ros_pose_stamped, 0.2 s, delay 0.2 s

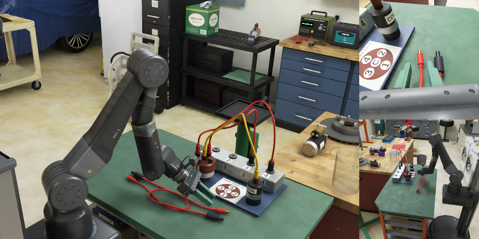R 465 -266 48, 31 -74 -59, -93 -37 -1, 31. Base. Camera -503 -879 904, 71 56 -43, 63 -78 2
pose: {position: {x: 0.4646, y: -0.2661, z: 0.0476}, orientation: {x: 0.738, y: -0.503, z: 0.376, w: 0.247}}
gripper: {position: 0.0310}
base: {forward: 0.0000, left: 0.0000, turn_left: 0.000}

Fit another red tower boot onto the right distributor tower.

pose: {position: {x: 0.4671, y: -0.2738, z: 0.0397}, orientation: {x: 0.738, y: -0.503, z: 0.376, w: 0.247}}
